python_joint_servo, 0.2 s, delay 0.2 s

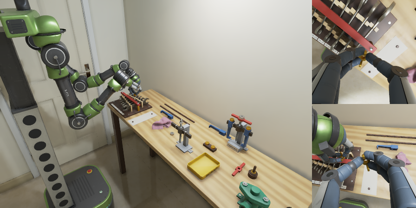R joints 11 -2 133 55 -96 73, 537 -174 1111, 75 16 -64, 21 -98 0, 3, tips 0 -10 145, 12 8 145, -12 13 145. L joints -29 26 91 12 -81 154, 583 -73 1008, 4 8 -100, 57 -82 -5, 3, tips 0 11 144, 12 -6 145, -12 -11 146. Torso joints 694. Base. Camera -75 -1245 1679, 51 70 -50, 80 -60 -2
right.servo_j([0.185, -0.038, 2.326, 0.965, -1.671, 1.272])
right.gripper.move(0.003)
right.move_thumb(0.000, -0.010, 0.145)
right.move_index(0.012, 0.008, 0.145)
right.move_middle(-0.012, 0.013, 0.145)
left.servo_j([-0.511, 0.447, 1.595, 0.218, -1.421, 2.690])
left.gripper.move(0.003)
left.move_thumb(0.000, 0.011, 0.144)
left.move_index(0.012, -0.006, 0.145)
left.move_middle(-0.012, -0.011, 0.146)
torso.move(0.694)
base.move(0.000, 0.000, 0.000)

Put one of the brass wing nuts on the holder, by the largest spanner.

right.servo_j([0.185, -0.038, 2.327, 0.967, -1.671, 1.271])
right.gripper.move(0.000)
right.move_thumb(0.000, 0.016, 0.129)
right.move_index(0.012, -0.014, 0.134)
right.move_middle(-0.012, -0.015, 0.129)
left.servo_j([-0.553, 0.478, 1.443, 0.195, -1.327, 2.816])
left.gripper.move(0.000)
left.move_thumb(0.000, -0.015, 0.130)
left.move_index(0.012, 0.015, 0.133)
left.move_middle(-0.012, 0.018, 0.129)
